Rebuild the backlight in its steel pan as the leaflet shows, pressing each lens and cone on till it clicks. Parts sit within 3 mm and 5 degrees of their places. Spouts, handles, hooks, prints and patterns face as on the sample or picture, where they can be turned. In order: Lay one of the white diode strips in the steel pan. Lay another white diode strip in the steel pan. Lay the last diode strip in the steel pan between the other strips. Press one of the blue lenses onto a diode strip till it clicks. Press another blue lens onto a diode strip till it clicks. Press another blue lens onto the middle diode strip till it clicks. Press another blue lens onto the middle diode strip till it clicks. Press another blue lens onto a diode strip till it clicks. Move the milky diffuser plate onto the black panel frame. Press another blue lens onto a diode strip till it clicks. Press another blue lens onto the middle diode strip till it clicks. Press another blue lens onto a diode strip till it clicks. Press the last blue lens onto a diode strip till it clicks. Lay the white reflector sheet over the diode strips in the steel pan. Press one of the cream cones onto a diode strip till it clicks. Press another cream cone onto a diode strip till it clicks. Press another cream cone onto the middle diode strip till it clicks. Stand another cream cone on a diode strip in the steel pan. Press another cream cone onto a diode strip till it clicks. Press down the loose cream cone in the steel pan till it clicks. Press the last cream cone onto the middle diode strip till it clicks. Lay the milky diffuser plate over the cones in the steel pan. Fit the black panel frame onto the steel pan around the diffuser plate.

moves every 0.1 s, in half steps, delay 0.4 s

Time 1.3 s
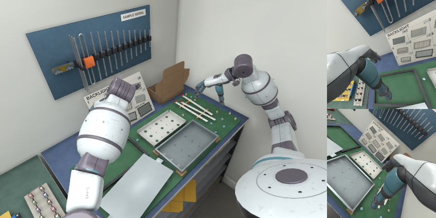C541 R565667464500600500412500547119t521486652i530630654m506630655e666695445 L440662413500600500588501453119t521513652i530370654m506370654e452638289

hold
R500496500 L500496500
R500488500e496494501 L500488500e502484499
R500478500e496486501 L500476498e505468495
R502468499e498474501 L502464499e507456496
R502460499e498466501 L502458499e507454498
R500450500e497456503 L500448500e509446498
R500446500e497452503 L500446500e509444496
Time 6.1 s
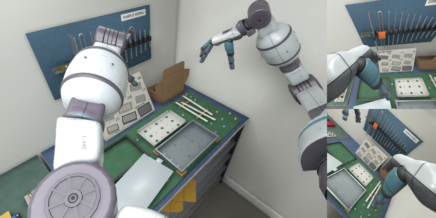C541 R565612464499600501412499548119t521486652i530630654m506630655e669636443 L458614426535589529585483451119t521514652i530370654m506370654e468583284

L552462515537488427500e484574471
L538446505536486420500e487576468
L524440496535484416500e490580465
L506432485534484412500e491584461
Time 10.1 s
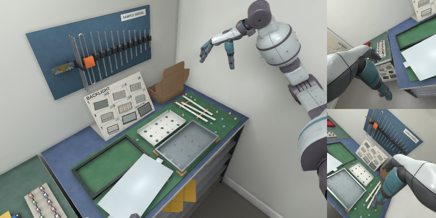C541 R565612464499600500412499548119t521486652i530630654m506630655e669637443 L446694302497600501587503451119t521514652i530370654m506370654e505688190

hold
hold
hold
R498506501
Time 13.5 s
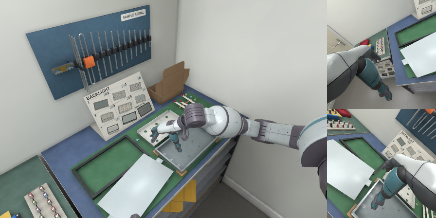C541 R506695409500600500412500547119t521486652i530630654m506630655e631688423 L448695302500600500588500452119t521514652i530370654m506370654e505687190

B511481445
B509485456
B506491472
hold
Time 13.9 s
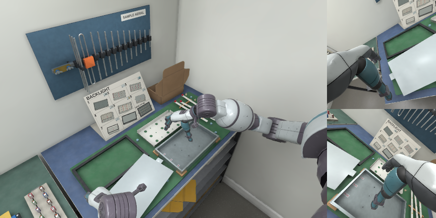C541 R525695432500600500420500560119t521486652i530630654m506630655e651688426 L452695334500600500580500440119t521514652i530370654m506370654e492687214

hold
hold
hold
hold
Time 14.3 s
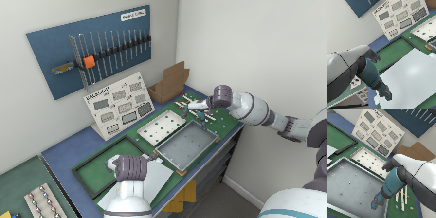C541 R546695450500600499429500570119t521486652i530630654m506630655e670688427 L460695363500600499571500430119t521514652i530370654m506370654e483687239

hold
hold
hold
hold
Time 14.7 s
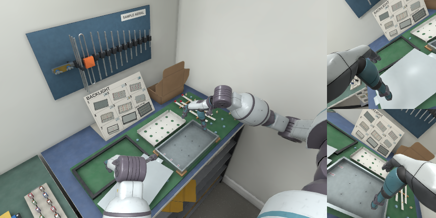C541 R545695448500600500429500570119t521486652i530630654m506630655e669688427 L459695361500600500571500430119t521514652i530370654m506370654e483687238

hold
hold
Ri498500500m500488500
Ri495500500m500458491
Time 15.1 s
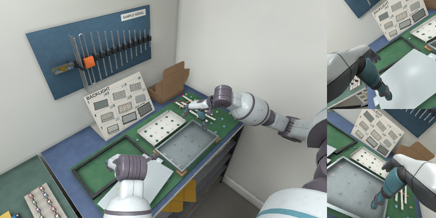C541 R546695449500600500429500570119t521486652i530630654m506630655e669688427 L459695362500600500571500430119t521514652i530370654m506370654e483687238

Ri493500499m501433464
Ri494500499m503442446
Rm501470456
Rm501493479
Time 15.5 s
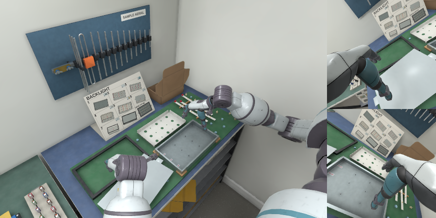C541 R546695449500600500429500570119t521486652i529630654m506627655e669688427 L459695362500600500571500430119t521514652i530370654m506370654e483687238

Rm501497492
Rm500500494
R501500502500502500500t500502501i500491502m500500495
R503504513500508500500t500506501i500487502
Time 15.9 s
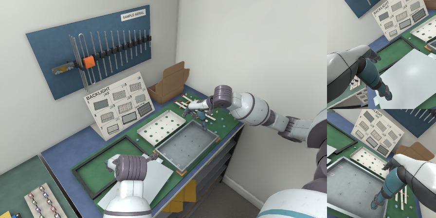C541 R546695449500600500429500570086t521486652i522629653m508556604e669688427 L459695362500600500571500430119t521514652i530370654m506370654e483687238

R504508524500514500500t500509501i500486501
R506512534500520500500t500511501i500488500
R508514543500524500500t500511501i500490500
R509516548500528500500i500490497
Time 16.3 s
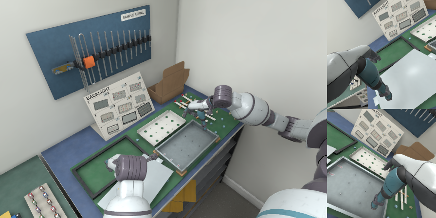C541 R546695449500600500429500570084t521486652i522627653m508554594e669688427 L459695362500600500571500430119t521514652i530370654m506370654e483687238

R511516548502528499500t499504499i500490492
R511516548502528499500t500506499i502490486
R509516548500528500500t500509499i503491484
R507516547500528500500t500508498i502491489
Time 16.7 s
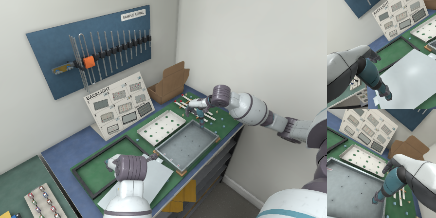C541 R547697456500600499440500580062t522500655i522609654m508554593e668689426 L459695362500600500571500430119t521514652i530370654m506370654e483687238

R509514546502526499500t500509493i501491496
R509514546502526499500t502510485i501490499
R509516548502528499500t502511482i501490500
R509516548502528500500t502510487i501495500
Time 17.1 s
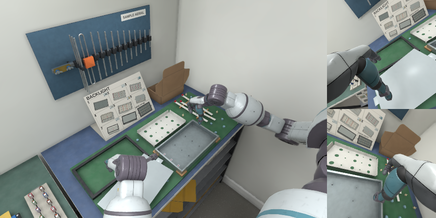C541 R549701467500600499458501591046t522508653i524594640m508554593e665691425 L459695362500600500571500430119t521514652i530370654m506370654e483687238

R509516548500528500500t501510494i501495500
R509516548500528498500t500509499
R509514548502528499500i500498500e478498507
R509514548502528499500t500506500
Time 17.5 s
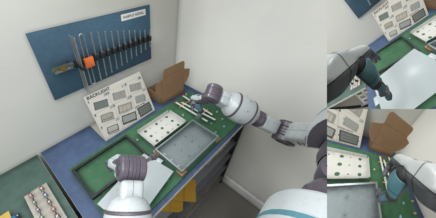C541 R551704477500600500478500598026t523522639i526582635m508554593e661692425 L459695362500600500571500430119t521514652i530370654m506370654e483687238

R509516548502526500500t500503500
R509516546502526500500t500503500
R509514546500528498500t500503500
R509514548500528498500t500501499i500497499m500500499
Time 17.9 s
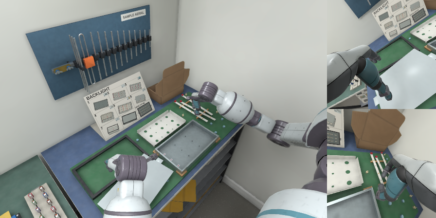C541 R553708488500600499499501600013t524533634i527578635m508554593e656693425 L459695362500600500571500430119t521514652i530370654m506370654e483687238

R509516548502528500500i500499500m501500500
R509518548502528500500m501500500
R509516548500526498500t500501500i500501500m500500501
R509512548500526498500i500501500
